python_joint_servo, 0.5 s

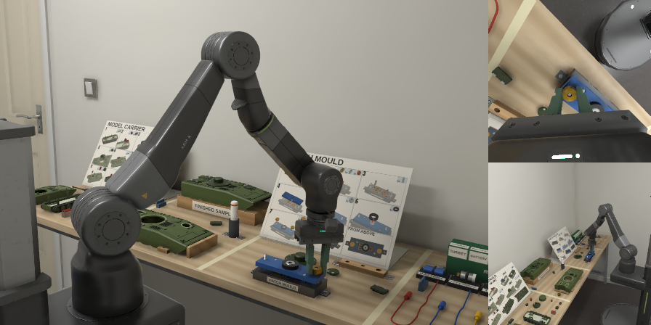R joints 19 47 88 1 46 -74, 510 -226 63, -1 1 -100, -81 59 1, 25. Torso joints 465. Base. Camera -489 -840 593, 74 64 -22, 66 -75 2
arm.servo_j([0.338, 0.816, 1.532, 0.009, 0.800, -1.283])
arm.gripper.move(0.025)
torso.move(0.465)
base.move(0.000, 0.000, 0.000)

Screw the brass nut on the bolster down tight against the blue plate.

arm.servo_j([0.337, 0.816, 1.536, 0.009, 0.791, -0.241])
arm.gripper.move(0.000)
